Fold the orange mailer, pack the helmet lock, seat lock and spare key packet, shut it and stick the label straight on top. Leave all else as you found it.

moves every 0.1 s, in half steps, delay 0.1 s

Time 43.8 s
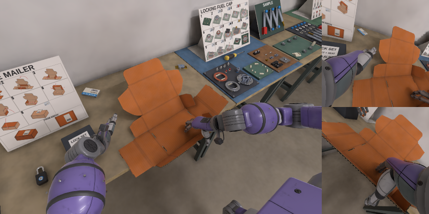C550 R547670350504600497425505566094t515494624i521604625m505603625r487604622e637630351 L474647340574559533558469424030t555396574i527357597m504347602r482355597e476596237

L499500502
L499502502
Rt500497500 L500502503
Rt500496500
Rm500483502
hold
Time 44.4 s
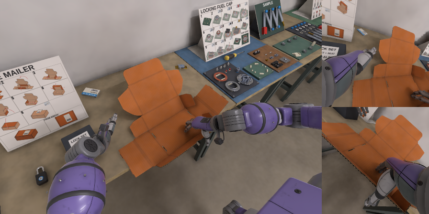C550 R547670350504600497425505566096t515490623i521604625m504603626r487604622e637630351 L474648340574559532557469424030t555396574i527357597m504347602r482355597e476596237

hold
Rm501484502 Lt505502502i500502503m500500501
Lt520521513i498509510m500507507r501503503
Lt520550532i496524521m500519516r502512511
Rm501484501 Lt496577544i495532523m500535520r504521517
Rt500501500 Lt452589537i497524515m500534515r504526517
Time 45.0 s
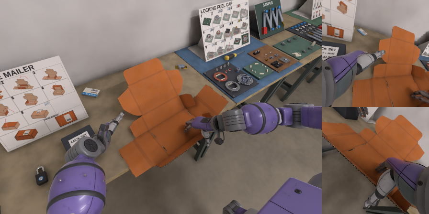C550 R547670350504600497425505566096t515490623i521604625m504603626r487604622e637630351 L474648340574559532557469424047t577429596i524372613m504360614r483363605e476596237

Rm501485501 Lt443568518i498516507m499523507r503519511
Lt462537503m500513502r502516507
Rt500501500 Lt487516496r501510504
Rt500502500m500485502 Lt492506498m500503500
